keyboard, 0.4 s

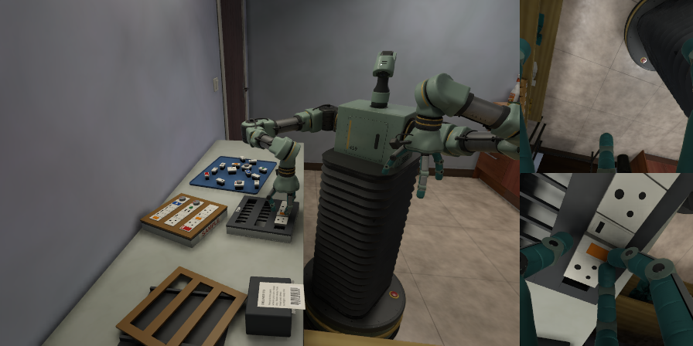R 88 584 910, 0 100 0, 97 0 -26, 26, tips 0 -44 148, 8 5 147, -8 5 147. L 429 364 715, 0 100 0, -70 0 72, 142, tips 0 82 147, 71 -41 147, -71 -41 147. Base. Camera 658, -1 43 90, 100 1 0

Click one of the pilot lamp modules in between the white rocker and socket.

R> x15 thumb 0 13 -1
